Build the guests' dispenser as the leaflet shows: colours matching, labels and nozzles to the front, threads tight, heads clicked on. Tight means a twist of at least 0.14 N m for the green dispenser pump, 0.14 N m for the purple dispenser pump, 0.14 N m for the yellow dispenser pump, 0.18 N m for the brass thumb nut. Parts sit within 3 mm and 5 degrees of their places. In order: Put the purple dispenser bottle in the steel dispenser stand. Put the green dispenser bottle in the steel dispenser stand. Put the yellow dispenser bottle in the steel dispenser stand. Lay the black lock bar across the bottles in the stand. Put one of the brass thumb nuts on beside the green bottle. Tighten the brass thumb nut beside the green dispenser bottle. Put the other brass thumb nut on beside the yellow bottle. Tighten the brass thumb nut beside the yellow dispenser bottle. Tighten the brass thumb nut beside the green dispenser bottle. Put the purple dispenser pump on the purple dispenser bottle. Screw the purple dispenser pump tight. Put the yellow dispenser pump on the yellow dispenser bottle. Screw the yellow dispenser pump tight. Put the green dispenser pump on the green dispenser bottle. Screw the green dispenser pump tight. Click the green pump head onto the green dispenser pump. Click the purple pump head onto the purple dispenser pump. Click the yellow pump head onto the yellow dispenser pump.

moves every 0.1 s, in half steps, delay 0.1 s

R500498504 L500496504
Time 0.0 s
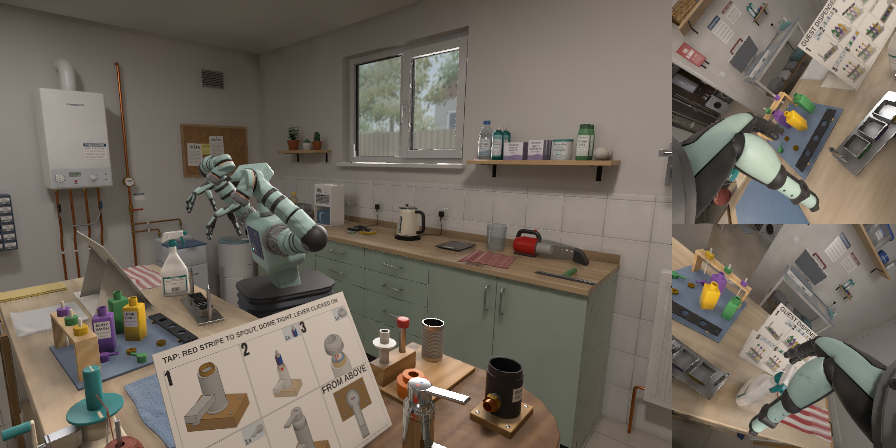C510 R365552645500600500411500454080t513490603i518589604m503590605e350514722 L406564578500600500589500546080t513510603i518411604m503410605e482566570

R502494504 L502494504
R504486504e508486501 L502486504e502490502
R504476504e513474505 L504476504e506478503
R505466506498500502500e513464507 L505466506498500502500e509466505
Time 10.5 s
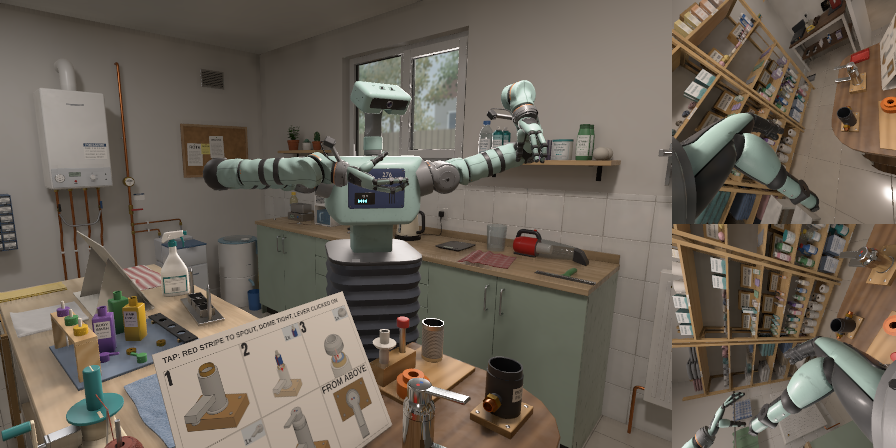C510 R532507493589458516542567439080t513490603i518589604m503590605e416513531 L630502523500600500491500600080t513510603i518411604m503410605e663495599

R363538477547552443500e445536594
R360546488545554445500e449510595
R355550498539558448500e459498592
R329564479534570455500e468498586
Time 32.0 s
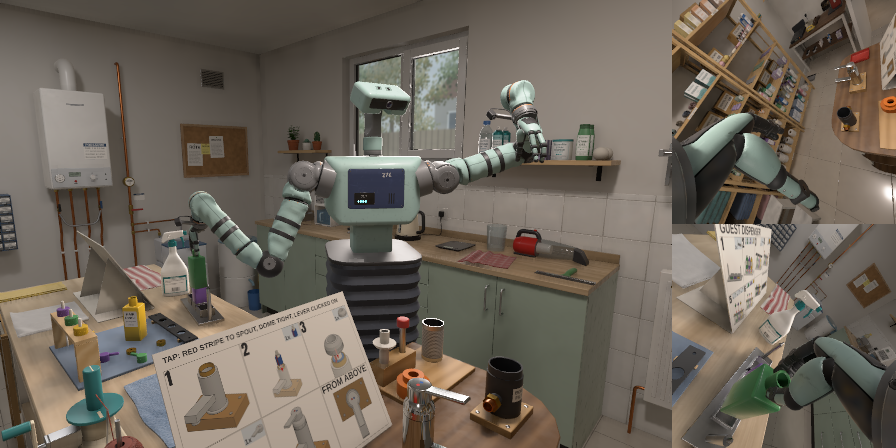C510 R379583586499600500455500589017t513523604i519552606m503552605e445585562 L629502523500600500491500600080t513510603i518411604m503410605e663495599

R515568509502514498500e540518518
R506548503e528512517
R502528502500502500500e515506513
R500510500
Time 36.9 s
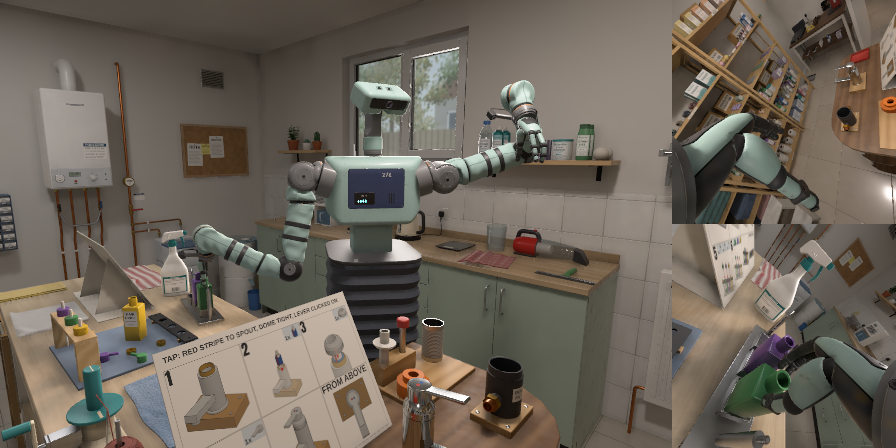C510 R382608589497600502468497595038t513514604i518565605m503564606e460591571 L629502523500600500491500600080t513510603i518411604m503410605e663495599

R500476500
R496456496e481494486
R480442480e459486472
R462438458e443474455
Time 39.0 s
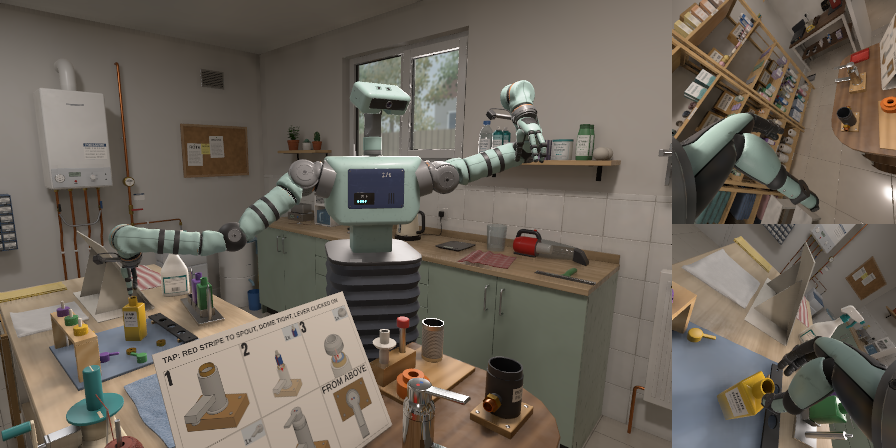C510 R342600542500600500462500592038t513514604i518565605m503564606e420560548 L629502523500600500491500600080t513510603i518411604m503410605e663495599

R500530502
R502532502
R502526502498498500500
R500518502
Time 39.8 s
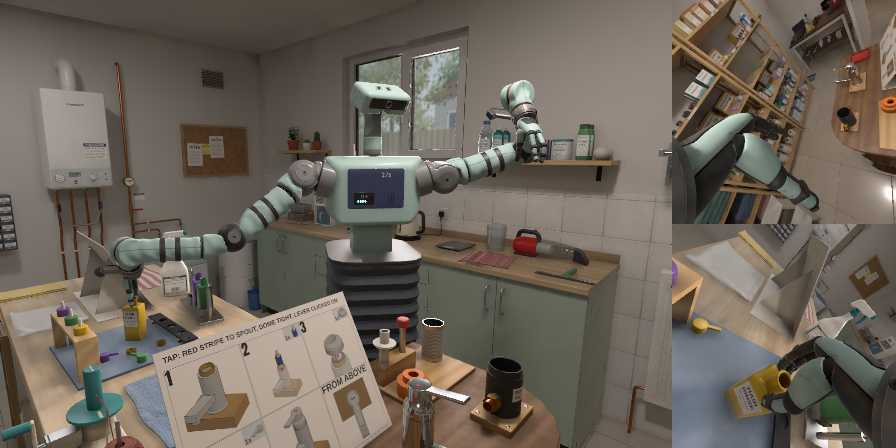C510 R342609542500600500461500592038t513514604i518565605m503564606e419561550 L629502523500600500491500600080t513510603i518411604m503410605e663495599

hold
hold
R502496502
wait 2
Rt500503500i500497500m500497500
Rt500509500i500492500m500491500
Rt500512500i500488500m500487500
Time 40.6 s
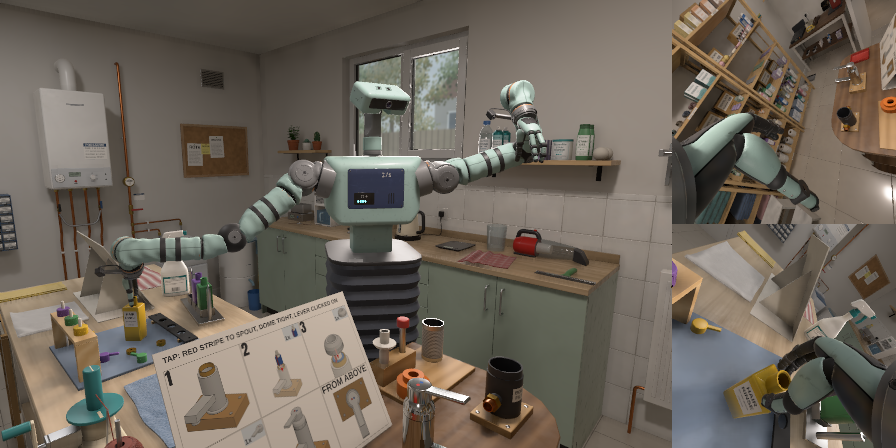C510 R342609542500600500461500592037t513514604i518564605m503564606e420561550 L629502523500600500491500600080t513510603i518411604m503410605e663495599

Rt500511500i500488500m500488500
Ri500495500m500494499
Rt500500499i500499500m500498499
Rt500505498i500498499m501498498
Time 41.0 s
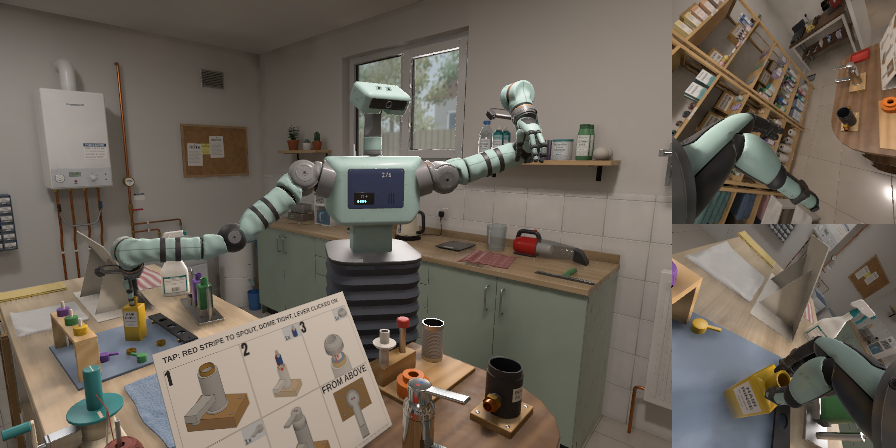C510 R342609542500600500461500592018t513523605i518554606m503553606e420561550 L629502523500600500491500600080t513510603i518411604m503410605e663495599

Rt500509497i500495498m501496498
R502494500t501512497i500494498
R502478502
R503460506500496500500i499494498m500495498
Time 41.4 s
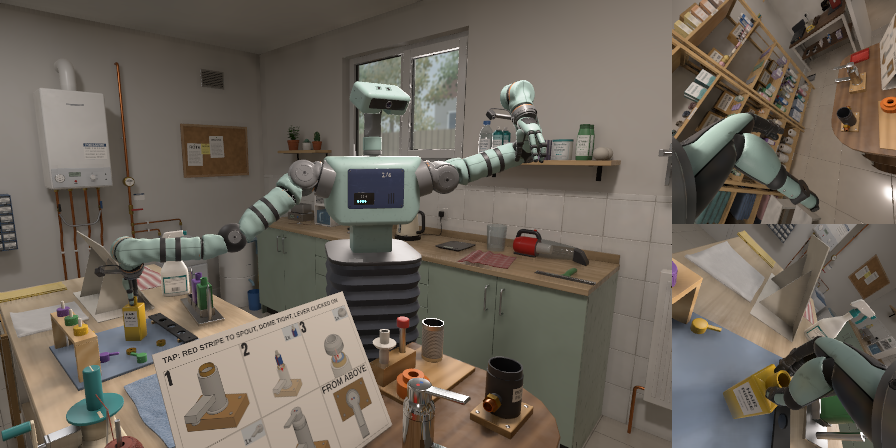C510 R342608542500600500461500592017t513523604i518553605m504553605e420561550 L629502523500600500491500600080t513510603i518411604m503410605e663495599

R507442525500480500500
R513430547500462500500e532556535
R521436566500448500500e532566561
R524448578500438500500e530562579
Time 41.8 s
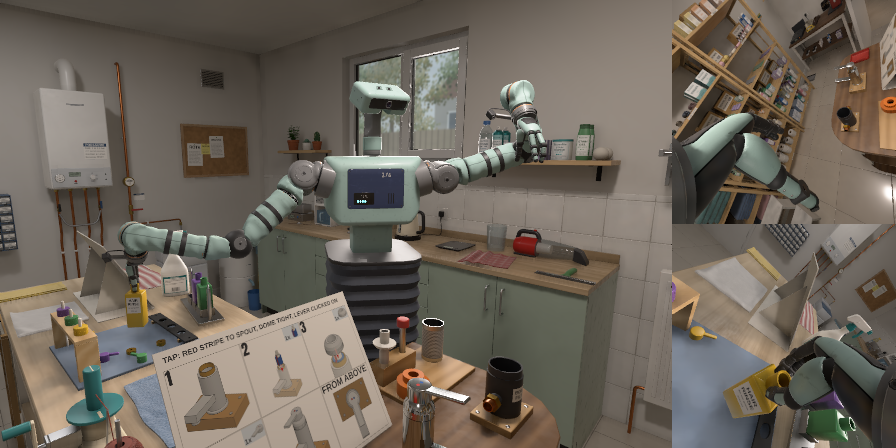C510 R343597547500600500448500585017t513523604i518553605m503553605e424568553 L629502522500600500491500600080t513510603i518411604m503410605e663495599

R524456584500434498500e525552588
R524462584500434498500e519540591
R524464582500434500500e515530589
R522462580500434500500e510518585
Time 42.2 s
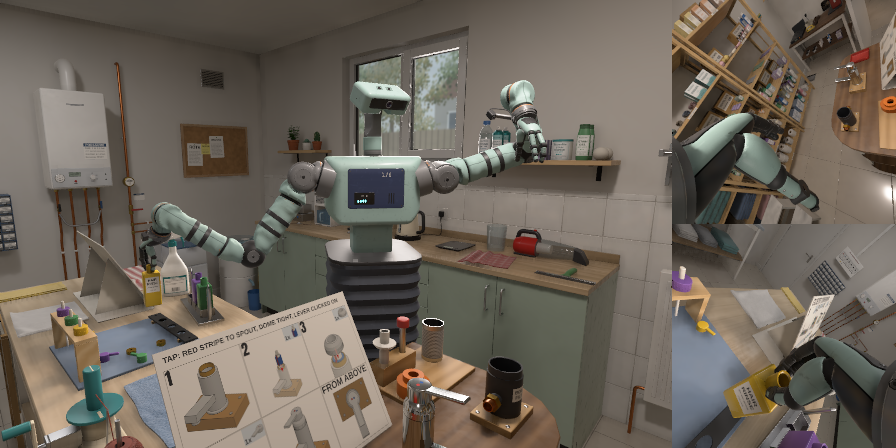C510 R348588565500600499414500550017t513523604i518553605m503553605e430580572 L629502523500600500491500600080t513510603i518411604m503410605e663495599

R522462580502434500500e504506582
R524462580502434498500e502498578
R524462580500434498500e495492573
R522462580498434498500
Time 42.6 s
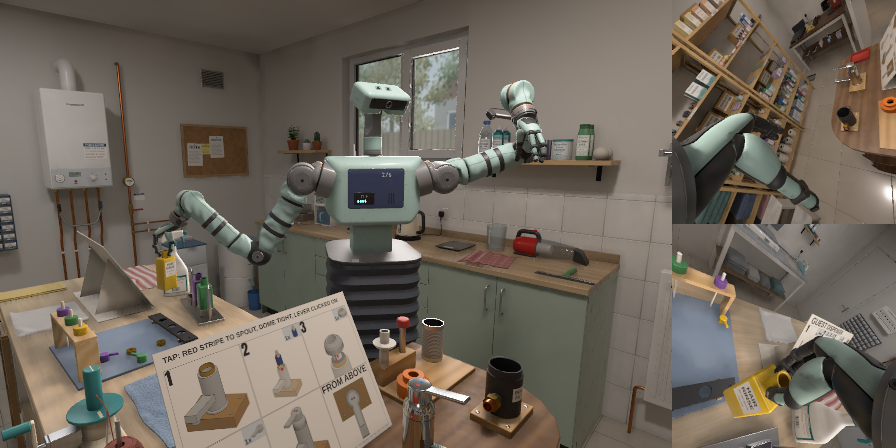C510 R353580583500600501400500502017t513523604i518553605m503553605e432582590 L629502523500600500491500600080t513510603i518411604m503410605e663495599

R522464580498432498500
R522466580500432500500
R522478580500434500500
R522498578500436498500
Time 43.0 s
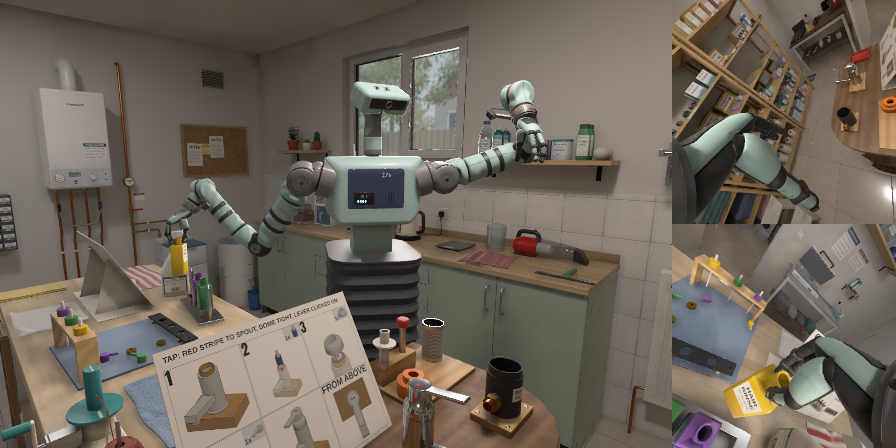C510 R358573600500600500412500453017t513523604i518553605m503553605e430578607 L629502523500600500491500600080t513510603i518411604m503410605e663495599

R519538568498444498500e520482562
R515576555498454498500e524504522
R511590531500472500500e517520484
R505586512502486500500e513526465
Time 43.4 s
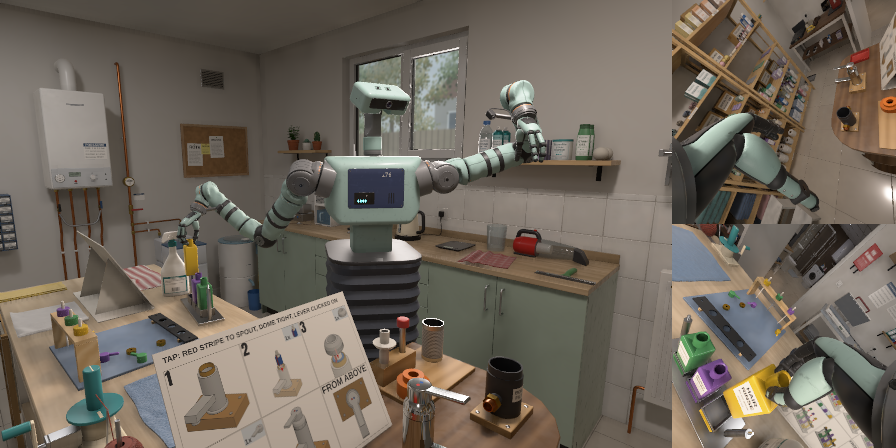C510 R362581616500600499440500420017t513523604i518553605m503553605e433575620 L629502524500600500491500600080t513510603i518411604m503410605e663495599

R502566502e507520467
R502542498e504512478
R500518498
R500504500500500500500
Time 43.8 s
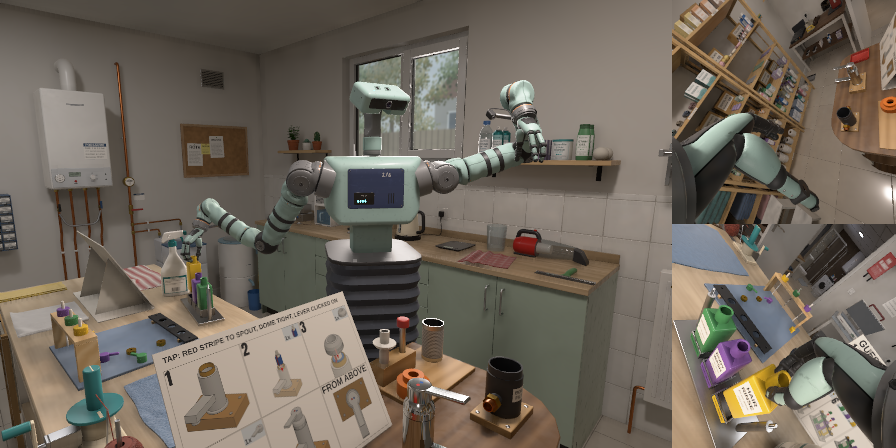C510 R363596618500600500445500416017t513523604i518553605m503553605e435579613 L629502523500600500491500600080t513510603i518411604m503410605e663495599

R502498500
hold
hold
R500502496502502500500
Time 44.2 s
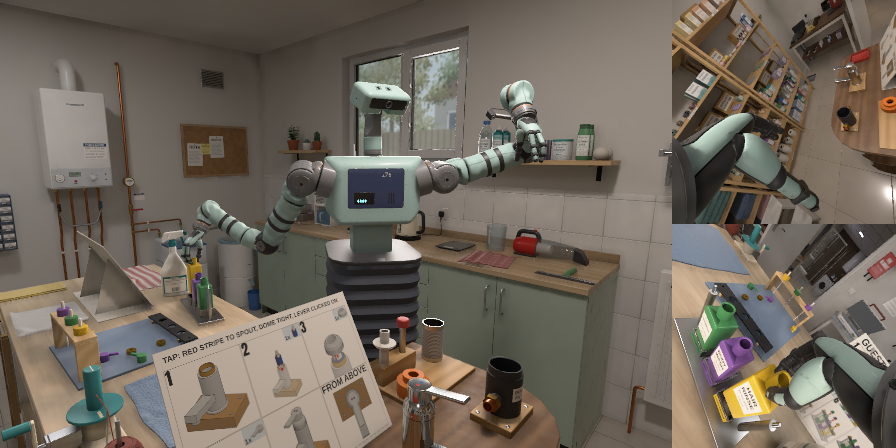C510 R363597618500600500445500416017t513523604i518553605m503553605e435579613 L629502524500600500491500600080t513510603i518411604m503410605e663495599

R500506496502504500500
hold
hold
R500498498
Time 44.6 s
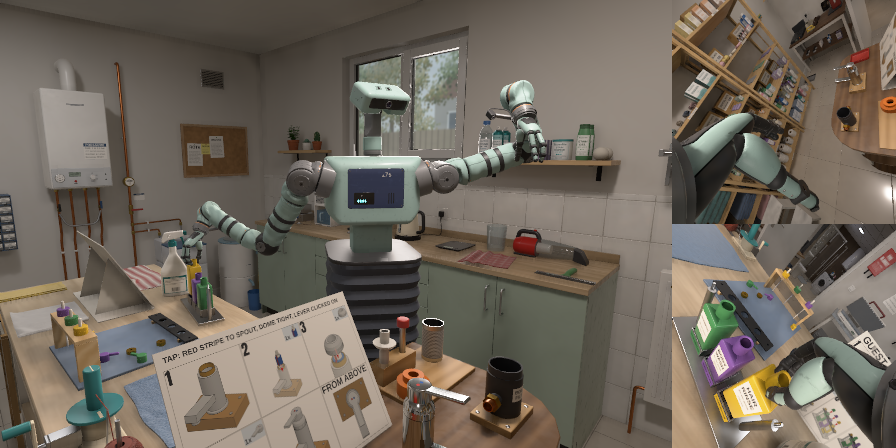C510 R363599618500600500444501417017t513523604i518553605m503553605e435580612 L629502523500600500491500600080t513510603i518411604m503410605e663495599

hold
hold
hold
R500500498
R500504498
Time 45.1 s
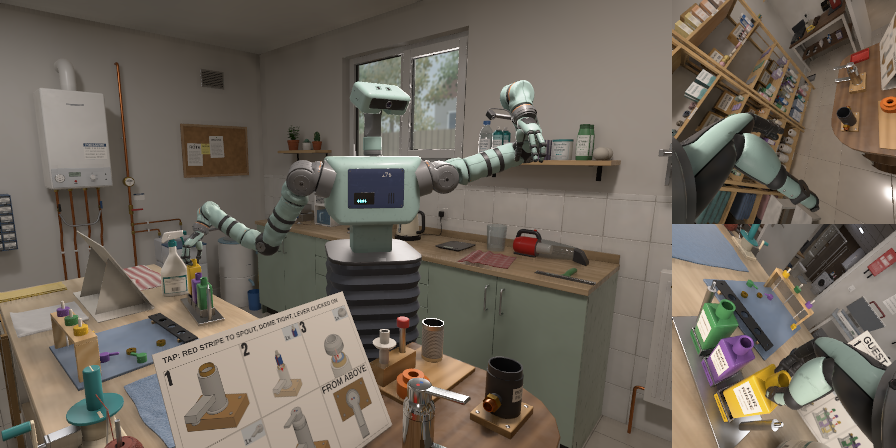C510 R363599618500600500444501417017t513523604i518553605m503553605e435580612 L629502523500600500491500600080t513510603i518411604m503410605e663495599

R500508498
R502508498
R502508498
R500508498
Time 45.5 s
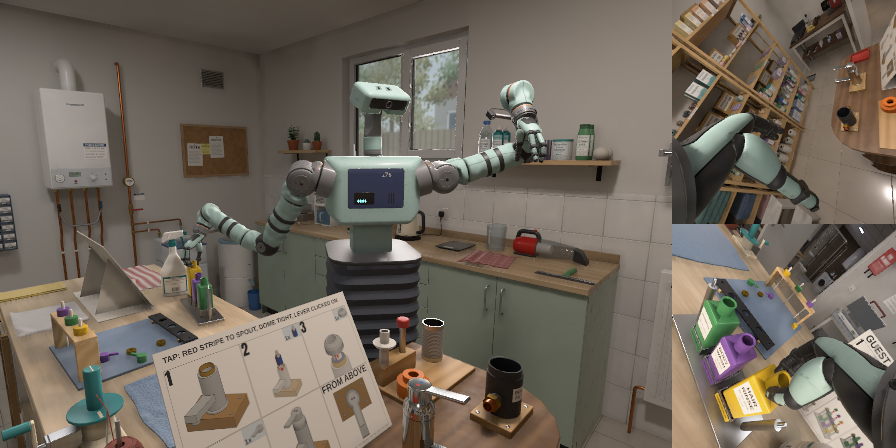C510 R363601618500600500444500417017t513523604i518553605m503553605e436580612 L629502523500600500491500600080t513510603i518411604m503410605e663495599

R500508498
hold
hold
hold
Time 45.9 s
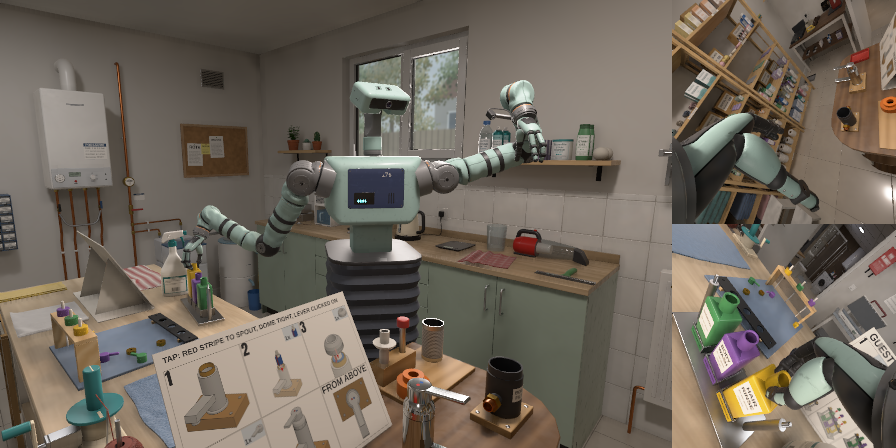C510 R363603618500600500444500417017t513523604i518553605m503553605e436581611 L629502523500600500491500600080t513510603i518411604m503410605e663495599

hold
R500498498
R500498496
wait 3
R500508498
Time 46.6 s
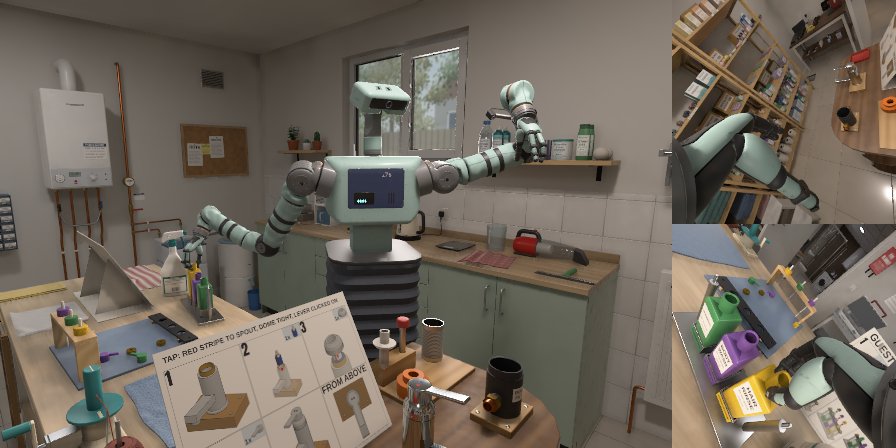C510 R363603617500600500444501417017t513523604i518553605m503553605e436581611 L629502523500600500491500600080t513510603i518411604m503410605e663495599

R500518498t501511497m500496499e501506486
R500520498
R500516496
R502508496
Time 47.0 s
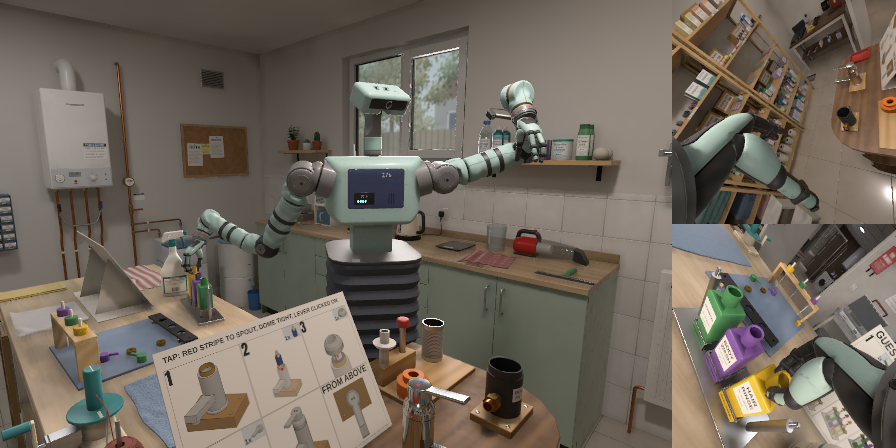C510 R363607617500600500444500417017t513523604i518553605m503553606e436581609 L629502523500600500491500600080t513510603i518411604m503410605e663495599

R502502498
hold
hold
Rt500508498i500495499m500497499
Rt500503500i500498500m500499500
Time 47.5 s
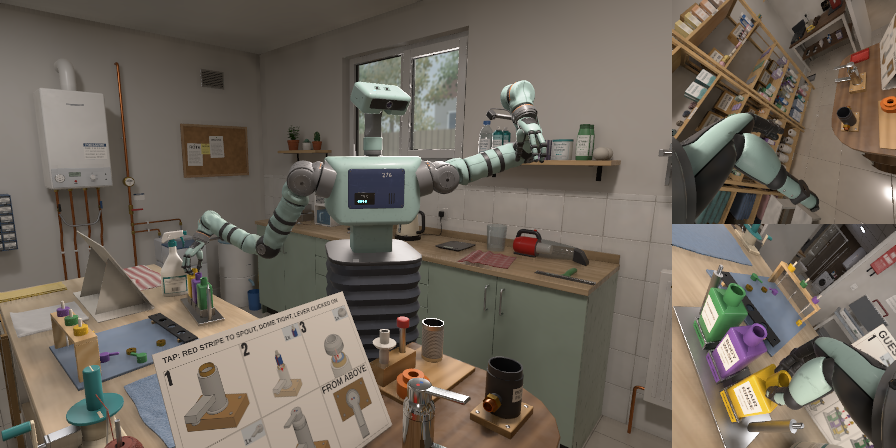C510 R363608617500600500444500417017t513523604i518553605m503553606e436582609 L629502523500600500491500600080t513510603i518411604m503410605e663495599

R498498498t500499500i500501500m500501500
Rt500499500i500501500m500502500
Rt500498500i500502500m500502500
Rt500498500i500503500m500503500
Rt500494500i500506500m500507500
